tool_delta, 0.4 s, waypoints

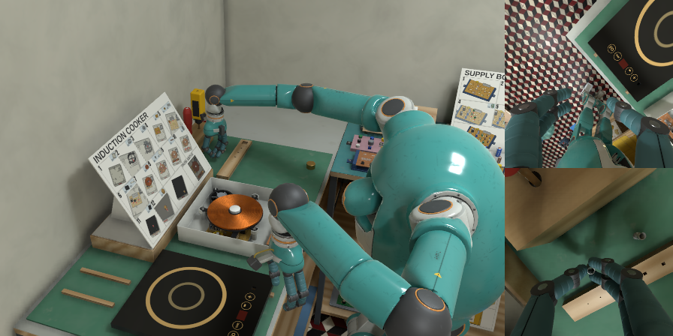R -132 930 1500, -6 100 5, 75 1 67, 0, tips 0 -10 145, 12 7 146, -12 7 147. L 69 777 708, 0 100 1, -44 -1 90, 51, tips 0 35 145, 12 -33 146, -12 -34 146. Base. Camera 976, 0 55 83, 100 -1 0

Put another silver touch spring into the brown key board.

R474494433500500485499t500505498i500497499m500495499 L500500500500500500501t500499500i500500500m500500500
